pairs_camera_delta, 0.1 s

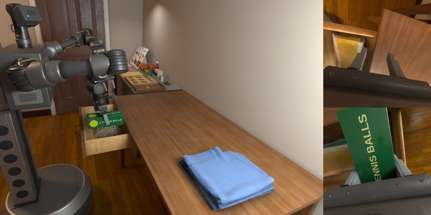R -333 73 1138, 13 87 48, 39 40 -83, 68. L -398 -152 1456, 18 85 50, 90 -35 27, 51. Base. Camera 1353, 6 -91 -41

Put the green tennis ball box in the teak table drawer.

R: position x=+0 y=+0 z=+0 rotation rx=+0.1 ry=+0.1 rz=+0.1 grip=-2 | L: position x=+0 y=+0 z=+0 | base forward=+0 left=+0 turn_left=+0.0
